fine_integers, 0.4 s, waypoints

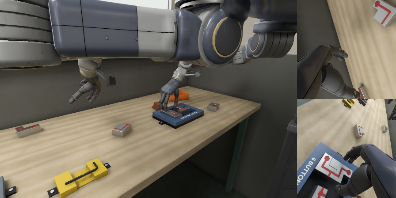R 422 -87 71, 1 0 -100, 0 100 0, 64, tips 15 6 124, 24 85 125, 6 86 125, -10 41 61, -21 39 55. L 517 319 166, 43 48 -77, -50 83 24, 88, tips 15 5 125, 24 -99 125, 6 -98 125, -10 -40 66, -22 -39 59. Base. Camera -105 518 377, 72 -62 -32, -65 -76 2
42227,-8675,7140,-5,31315,-50,6424,1506,630,12445,2361,8535,12546,623,8573,12508,-1005,4105,6079,-2142,3942,5544,51650,31942,16585,-5789,24524,5263,8846,1509,502,12458,2404,-9852,12536,608,-9836,12525,-1025,-4008,6566,-2177,-3923,5939,0,0,0

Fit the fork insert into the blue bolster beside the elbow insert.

39113,-22632,9123,-1675,31328,-52,9178,1505,-688,12443,2362,10022,12551,624,10047,12511,-978,4024,6601,-2163,3923,5924,51621,31885,16636,-5783,24516,5276,8895,1501,577,12455,2397,-9871,12538,603,-9882,12522,-1029,-3999,6565,-2153,-3926,5943,-4,5,-1
